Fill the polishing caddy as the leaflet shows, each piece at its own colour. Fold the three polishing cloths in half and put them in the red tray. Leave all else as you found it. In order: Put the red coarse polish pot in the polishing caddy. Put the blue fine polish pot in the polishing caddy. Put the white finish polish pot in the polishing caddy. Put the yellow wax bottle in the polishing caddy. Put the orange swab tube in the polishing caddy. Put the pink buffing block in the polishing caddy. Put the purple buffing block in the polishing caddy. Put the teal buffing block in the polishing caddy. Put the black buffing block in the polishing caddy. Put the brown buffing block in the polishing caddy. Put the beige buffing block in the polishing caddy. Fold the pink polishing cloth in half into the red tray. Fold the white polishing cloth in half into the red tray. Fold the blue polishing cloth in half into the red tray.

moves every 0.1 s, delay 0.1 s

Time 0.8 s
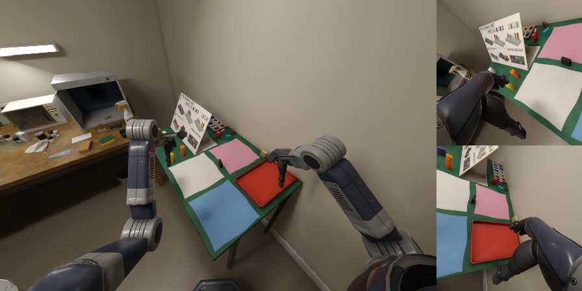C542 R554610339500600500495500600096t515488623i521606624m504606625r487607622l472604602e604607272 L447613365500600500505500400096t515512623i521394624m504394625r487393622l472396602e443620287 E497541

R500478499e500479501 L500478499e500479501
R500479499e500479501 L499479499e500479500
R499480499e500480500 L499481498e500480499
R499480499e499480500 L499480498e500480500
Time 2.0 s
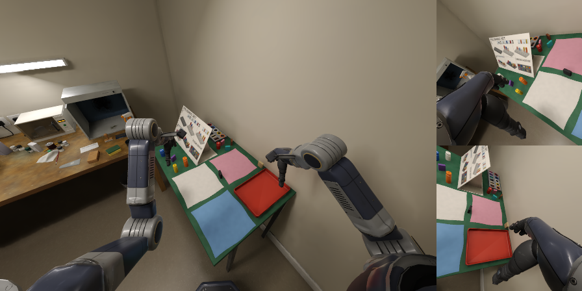C542 R553610339500600500495500600096t515488623i521606624m504606625r487607622l472604602e604605273 L447612365500600500505500400096t515512623i521394624m504394625r487393622l472396602e443619288 E497541

R500478499e500479500 L500479499e500479500
R499478499e500478501 L500478499e500479501
R499479499e500479501 L499479499e500479500
R499479498e500480500 L499479499e500479500
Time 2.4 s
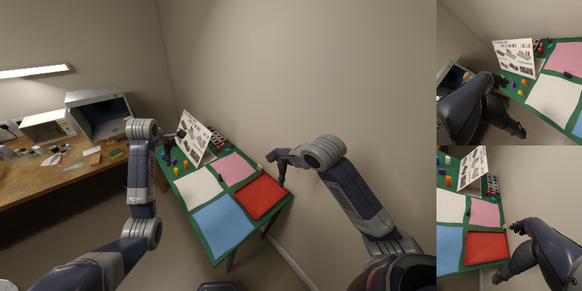C542 R554610339500600500495500600096t515488623i521606624m504606625r487607622l472604602e604606273 L447612365500600500505500400096t515512623i521394624m504394625r487393622l472396602e443620288 E497541

R499481498e499481499 L499482498e500481499
R499486499e499484497 L499486498e500483497
R500491499e499489498 L499491499e500489498
L500496499
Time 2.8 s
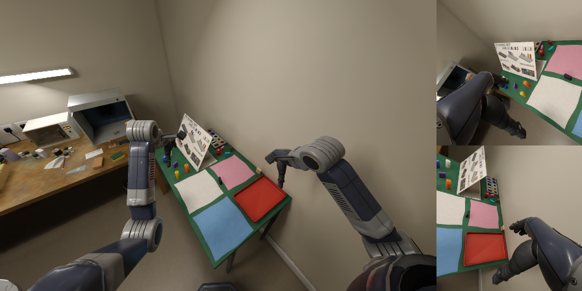C542 R553612339500600500495500600096t515488623i521606624m504606625r487607622l472604602e604607272 L447614365500600500505500400096t515512623i521394624m504394625r487393622l472396602e443620287 E497541

hold
hold
R499498499 L499498499
hold
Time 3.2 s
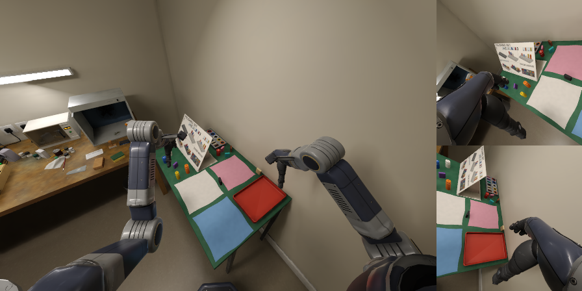C542 R554612339500600500495500600096t515488623i521606624m504606625r487607622l472604602e604606272 L447614365500600500505500400096t515512623i521394624m504394625r487393622l472396602e443619286 E497541

hold
B500503497
B499508492
B499513485
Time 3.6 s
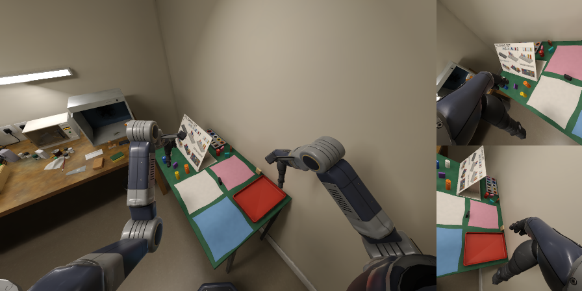C542 R553612339500600500495500600096t515488623i521606624m504606625r487607622l472604602e603606271 L447614364500600500505500400096t515512623i521394624m504394625r487393622l472396602e442619286 E497541

B499519479
B499524474
B498529469
B498534463
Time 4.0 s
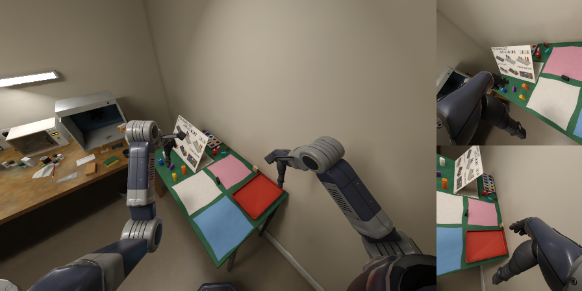C542 R553612339500600500495500600096t515488623i521606624m504606625r487607622l472604602e604606272 L446614364500600500505500400096t515512623i521394624m504394625r487393622l472396602e443619287 E497541

B499540457
B499544452
B498548448
B498552444
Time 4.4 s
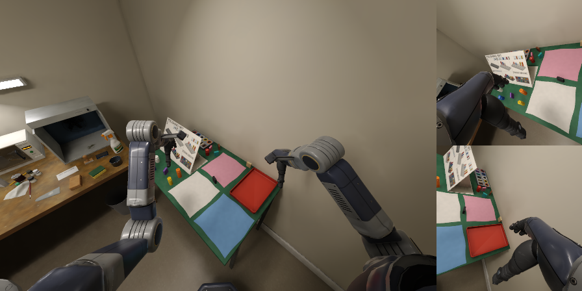C542 R553612339500600500495500600096t515488623i521606624m504606625r487607622l472604602e603606272 L446614365500600500505500400096t515512623i521394624m504394625r487393622l472396602e443619287 E497541

B499556440
B499559436
B499561433
B499564430
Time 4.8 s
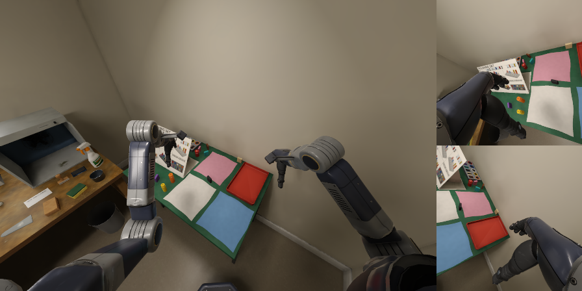C542 R553612339500600500495500600096t515488623i521606624m504606625r487607622l472604602e606606275 L447614365500600500505500400096t515512623i521394624m504394625r487393622l472396602e445619286 E497541

B499567428
B499568426
B499569424
B500571423
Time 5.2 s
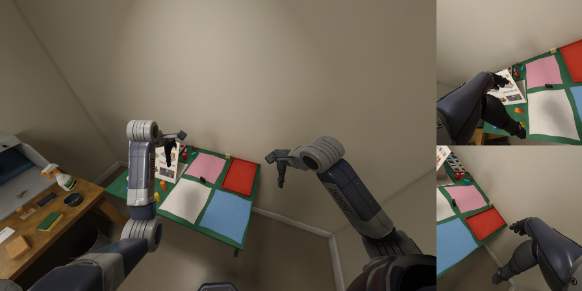C542 R553612339500600500495500600096t515488623i521606624m504606625r487607622l472604602e604606272 L447614365500600500505500400096t515512623i521394624m504394625r487393622l472396602e443619287 E497541

B500572423
B499571423
B499570423
B500570424
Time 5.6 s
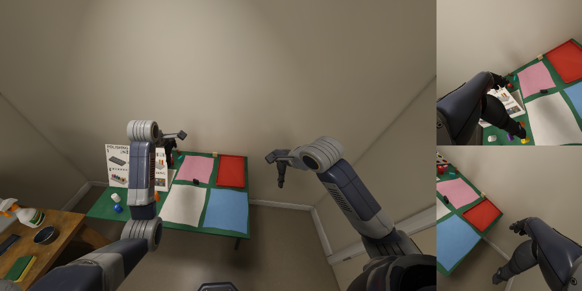C542 R554612339500600500495500600096t515488623i521606624m504606625r487607622l472604602e607606276 L447614365500600500505500400096t515512623i521394624m504394625r487393622l472396602e446619286 E497541

B499569425
B499567427
B499565430
B499563432
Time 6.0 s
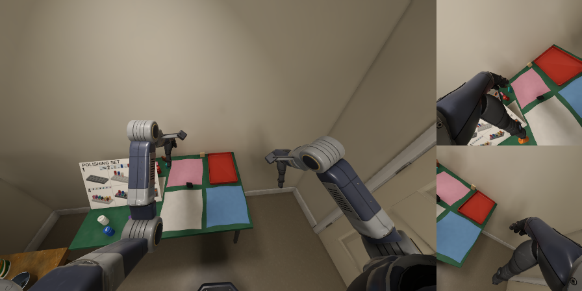C542 R554612339500600500495500600096t515488623i521606624m504606625r487607622l472604602e606606276 L447614365500600500505500400096t515512623i521394624m504394625r487393622l472396602e445619286 E497541

B499560435
B499556439
B499552443
B499549447
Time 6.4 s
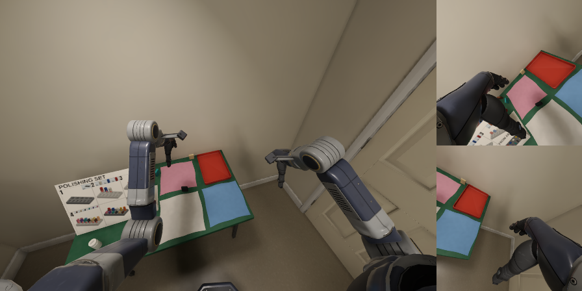C542 R554612339500600500495500600096t515488623i521606624m504606625r487607622l472604602e605606272 L447614365500600500505500400096t515512623i521394624m504394625r487393622l472396602e444619287 E497541

B498545451
B498540456
B498535461
B499531467
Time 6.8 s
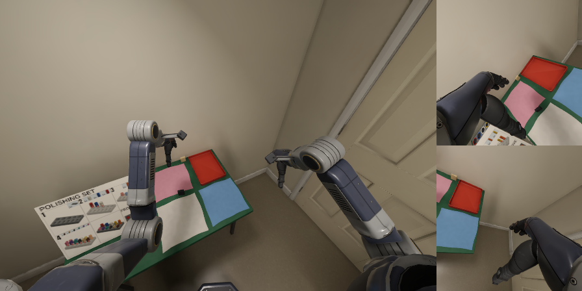C542 R554612339500600500495500600096t515488623i521606624m504606625r487607622l472604602e606606274 L447614365500600500505500400096t515512623i521394624m504394625r487393622l472396602e445619286 E497541

B499526472
B499520478
B499515484
B499509490
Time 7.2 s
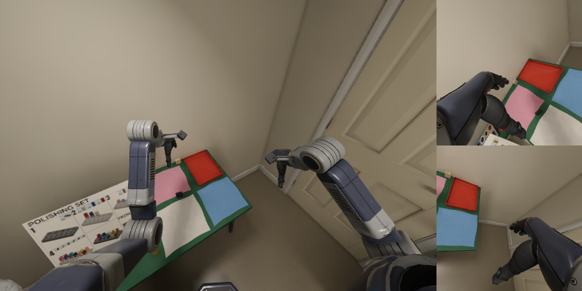C542 R554612339500600500495500600096t515488623i521606624m504606625r487607622l472604602e605606272 L447614365500600500505500400096t515512623i521394624m504394625r487393622l472396602e445619287 E497541

hold
hold
hold
hold
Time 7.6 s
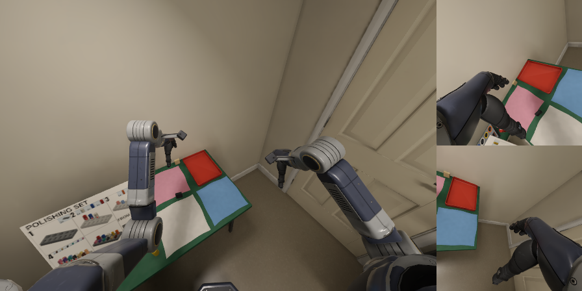C542 R554612339500600500495500600096t515488623i521606624m504606625r487607622l472604602e604606272 L447614365500600500505500400096t515512623i521394624m504394625r487393622l472396602e443619287 E497541

hold
hold
hold
hold
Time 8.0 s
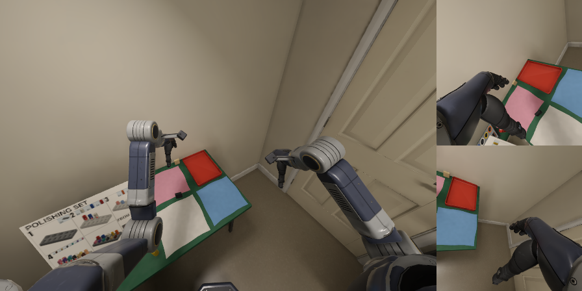C542 R554612339500600500495500600096t515488623i521606624m504606625r487607622l472604602e604606272 L447614365500600500505500400096t515512623i521394624m504394625r487393622l472396602e444619287 E497541

hold
E501500
E515503
E542508
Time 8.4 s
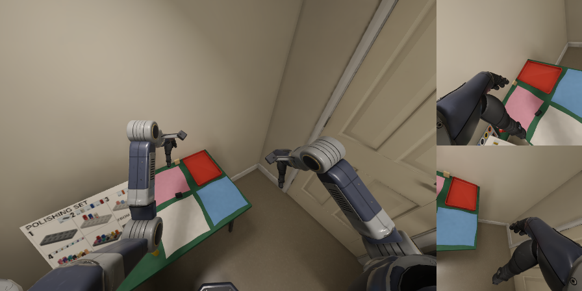C542 R554612338500600500496500600096t515488623i521606624m504606625r487607622l472604602e604606271 L447614365500600500504500400096t515512623i521394624m504394625r487393622l472396602e444619287 E498541

E576515
E607521
E628525
E635526
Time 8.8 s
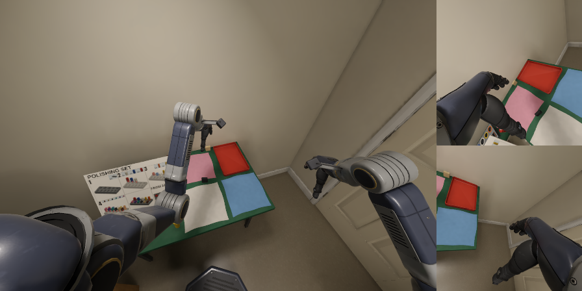C546 R593610308500600500536500593096t515488623i521606624m504606625r487607622l472604602e612604226 L506612375500600500464500407096t515512623i521394624m504394625r487393622l472396602e471618305 E521546

E627524
E604520
E569514
hold
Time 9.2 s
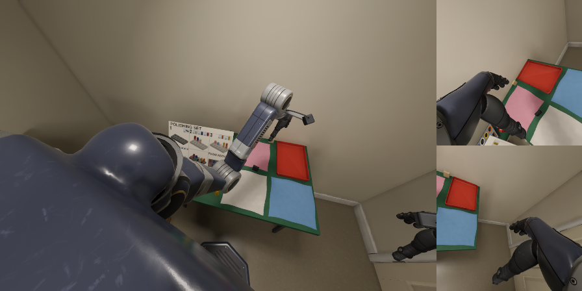C551 R618608260500600500573500568096t515488623i521606624m504606625r487607622l472604602e599603178 L569611358500600500427500432096t515512623i521394624m504394625r487393622l472396602e507616311 E547551

hold
hold
hold
hold
hold
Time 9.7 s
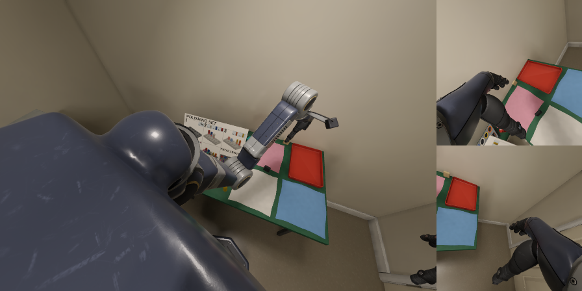C552 R619608250500600500579500562096t515488623i521606624m504606625r487607622l472604602e594602170 L579610352500600500421500438096t515512623i521394624m504394625r487393622l472396602e513616310 E552552

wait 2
Li501500500r500511501l500502501
Li502500500m501500500r500542494l502524507
Lm502500500r502564467l506554496
Li502500500r503552448l507562468
Lr502525456l504539454
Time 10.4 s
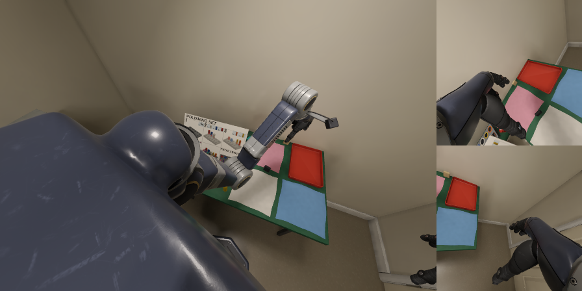C552 R619608250500600500579500562096t515488623i521606624m504606625r487607622l472604602e594602170 L579610352500600500421500438096t515512623i523394624m505394625r488449604l476436606e513616310 E552552

Ll502512463
Lr500500495l500499483
Lr500499495l501499494
L499499500r500500498l500500498
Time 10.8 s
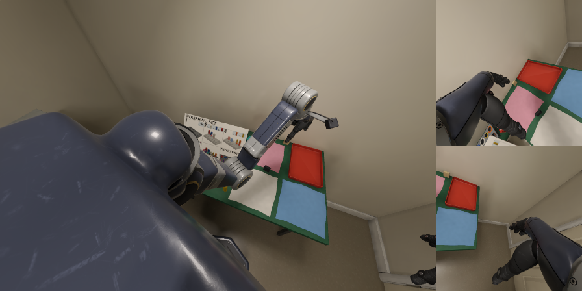C552 R619608250500600500579500562096t515488623i521606624m504606625r487607622l472604602e594602170 L579610352500600500421500438096t515512623i524395624m506394625r490460570l478461561e513616310 E552552

L501497499501503500500r500500498
L505494497502507499500r500500498
L509490495504510498500r500500498e500495509
L513486493505514498500r500499499e498493514
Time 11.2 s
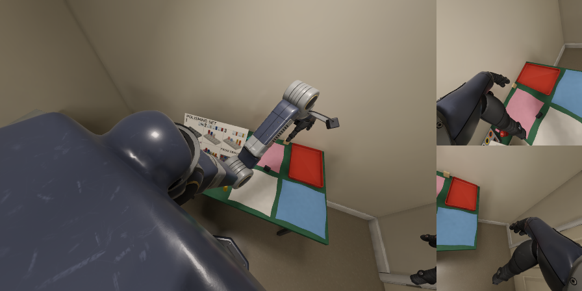C552 R619608250500600500579500562096t515488623i521606624m504606625r487607622l472604602e594602170 L581609352501600502417502444096t515512623i524395624m506394625r490460567l478461560e514615310 E552552

L515484490507518498500e499491516
L517483488508522498500e499490518
L517482486509525498500e497488520
L517482483511527498500e496485523
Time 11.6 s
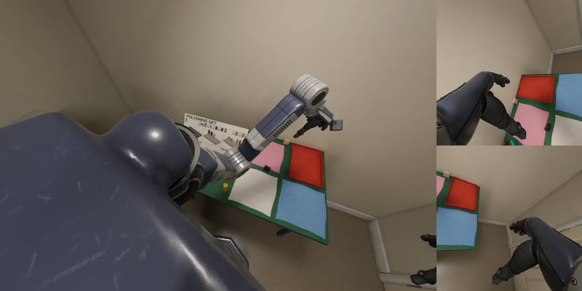C552 R619608250500600500579500562096t515488623i521606624m504606625r487607622l472604602e594602170 L590601347506599514403510476096t515512623i524395624m506394625r490460567l478461560e513610320 E552552

L515484481512529499500e493483525
L512488480512530500500e491481527
L509493480512531501500e489479528
L504499481511532502500e486478528
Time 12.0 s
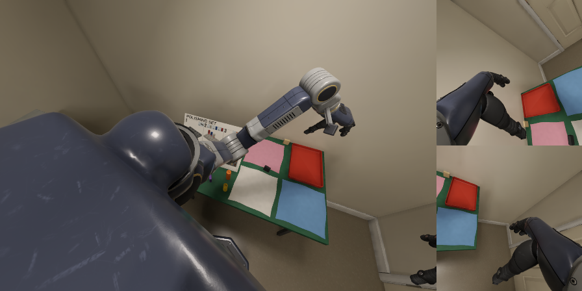C552 R619608250500600500579500562096t515488623i521606624m504606625r487607622l472604602e594602170 L596596340514595527402510517096t515512623i524395624m506394625r490460567l478461560e510604328 E552552

L499504484509531503500e483475528
L494510487508530504500e480473528
L489515490506528505500e478472526
L484519495504525506500e476472524
